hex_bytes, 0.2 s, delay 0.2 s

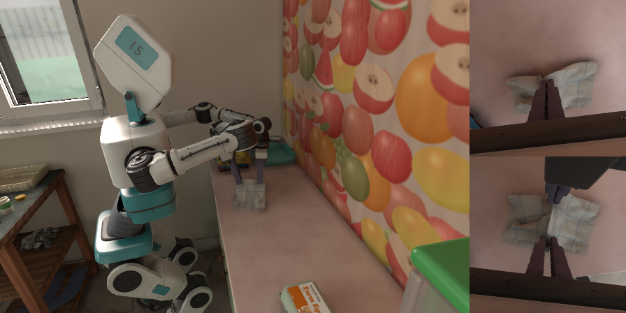R -26 623 1069, 26 97 -2, -8 0 -100, 11. L 66 625 1062, -7 100 1, -9 0 -100, 2. Base. Camera 701, -3 43 90, 100 8 0

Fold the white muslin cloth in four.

800800800800800800F55800800800800800800FFF800800800
